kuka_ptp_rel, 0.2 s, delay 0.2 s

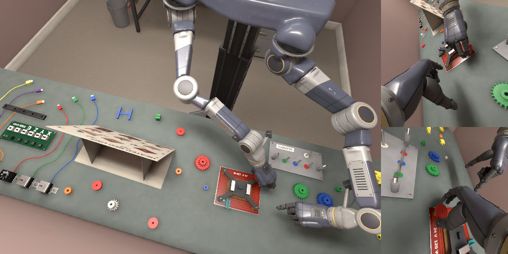R joints -40 68 -79 38 65 -41 2, 368 367 51, 2 2 -100, 23 97 2, 53, tips 15 12 125, 24 81 126, 6 81 125, -10 40 65, -21 38 59. L joints 71 79 -89 41 118 -91 -105, 447 513 113, 0 0 -100, -29 96 0, 72, tips 16 12 123, 15 -106 124, 6 -44 75, -10 -40 66, -22 -39 60. Torso joints 622. Base. Camera 726 193 921, -42 -21 -88, -50 86 3

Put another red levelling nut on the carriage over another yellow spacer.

R: PTP_REL {A1 5.90, A2 1.64, A3 -2.98, A4 10.53, A5 -1.49, A6 -3.45, A7 6.00}
L: PTP_REL {A1 0.02, A2 0.04, A3 0.01, A4 0.09, A5 0.00, A6 0.01, A7 0.08}
L: GRIP(71.9)
